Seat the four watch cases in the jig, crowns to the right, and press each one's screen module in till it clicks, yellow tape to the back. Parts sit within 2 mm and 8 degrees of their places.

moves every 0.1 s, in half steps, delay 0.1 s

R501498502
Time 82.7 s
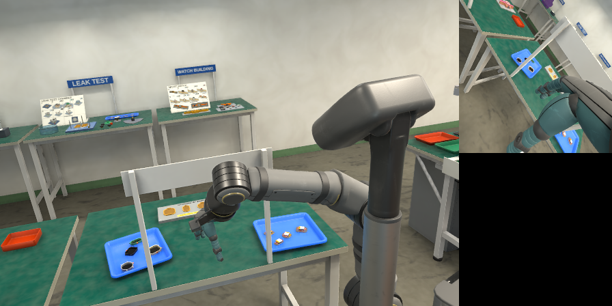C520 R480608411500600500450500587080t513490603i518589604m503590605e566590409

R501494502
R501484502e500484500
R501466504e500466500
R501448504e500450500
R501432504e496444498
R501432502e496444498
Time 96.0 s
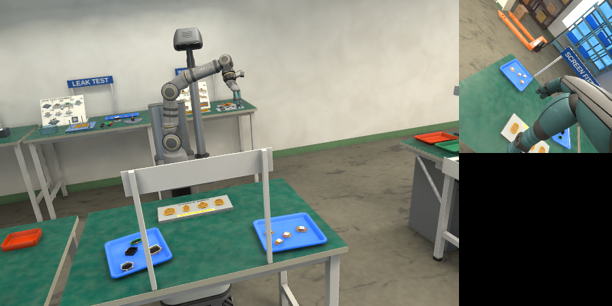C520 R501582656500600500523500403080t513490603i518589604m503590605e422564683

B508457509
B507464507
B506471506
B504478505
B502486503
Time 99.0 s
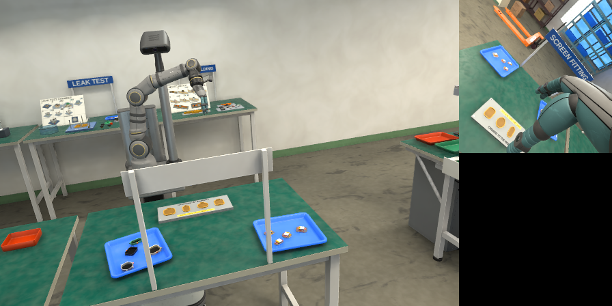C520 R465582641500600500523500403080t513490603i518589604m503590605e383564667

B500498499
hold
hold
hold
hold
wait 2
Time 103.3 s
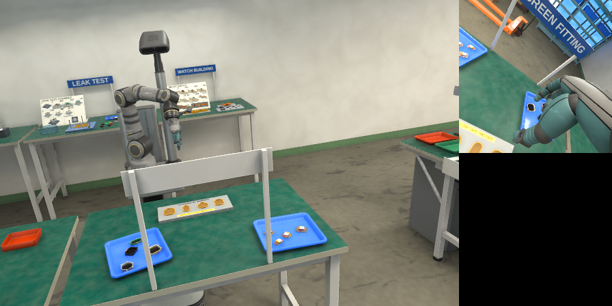C520 R439607592507600500505500400038t512504604i513573605m505537563e369563665

R421580351498516494500
R421580351498516494500
R422578349498516494500
R421578348496516495500
R421578348496518495500
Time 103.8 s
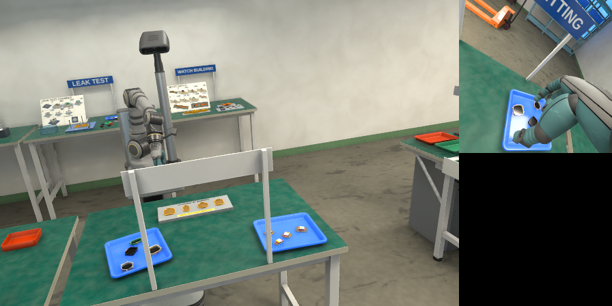C520 R424623563511599499495500400038t512504604i512573605m505537563e381564658

R421580348495518494500
R421580348497516493500
R422582349497516493500
R422582349498516494500
R426584351498516494500
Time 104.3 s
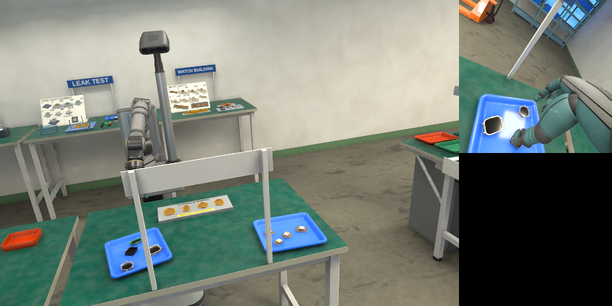C520 R406640531514599496482499402038t512504604i512573605m505537563e393573637

R429584357498514494500
R438584375495512494500
R451584401496510495500
R471582439
R488582469
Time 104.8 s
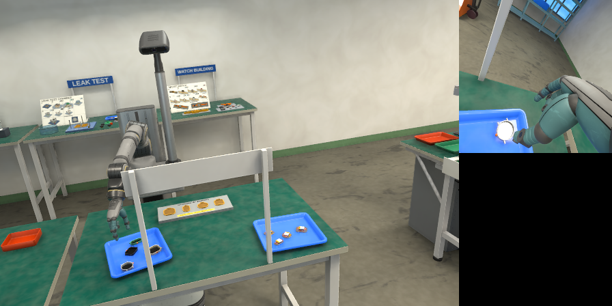C520 R394655507517598493473498404038t512504604i512573605m505537563e390594613

R498580488
R502580496499500498500
R502580499
R500580500
R500574500
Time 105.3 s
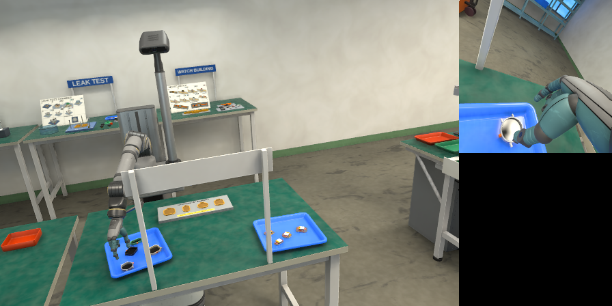C520 R392673503517598493472498404038t512504604i512573605m505537563e389604607

R500566500
R500548500
R498530501
R498514501
hold
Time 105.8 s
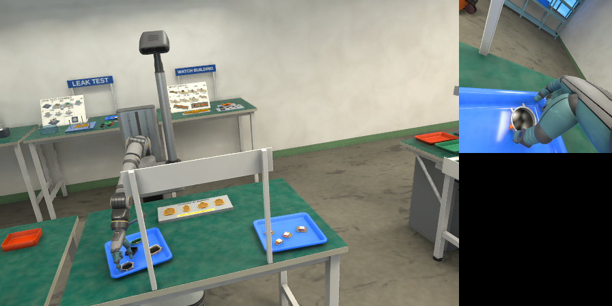C520 R392683503517598493472498404038t512504604i512573605m505537563e389609605

hold
hold
R500500500t500502500i500498500
R500510503t500506500i500493500
R501518504
R501520504t500505500i500494500
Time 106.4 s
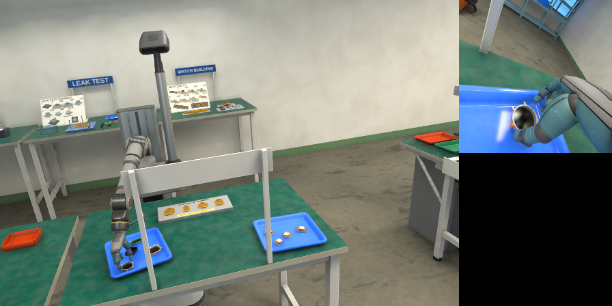C520 R392685503517598493472498404033t512507604i512570605m505537563e389610605

Rt500504500i500495500
Rt500504500i500495500
Ri500495500
Rt500501500i500498500
Rt501506500i501495500m500500498
Rt501510499i501491499m500500497
Rt501511499i501490499
R500494500t501512498i501489498m500500497
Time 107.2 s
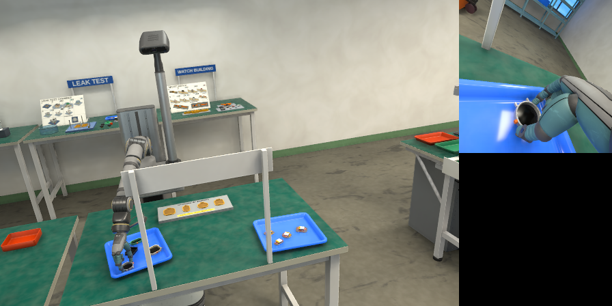C520 R392687504517598493472498404026t513512605i513564605m505537560e389611605

R500486500i501488498m500500497
R507466512500490500500
R518444532500476500500m500500497
R533438563502454499500
R553450591502432499500
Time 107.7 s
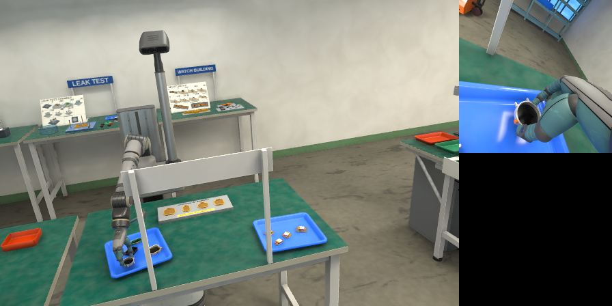C520 R394682506518598494478498402025t513512604i512563605m505537556e388606606

R567468613502414499500t500512499m500500498e406414540
R579482624500404500500e400436535
R583488628499400498500e406460530
R583492628499400498500m500501498e415478522
R583494628499400498500
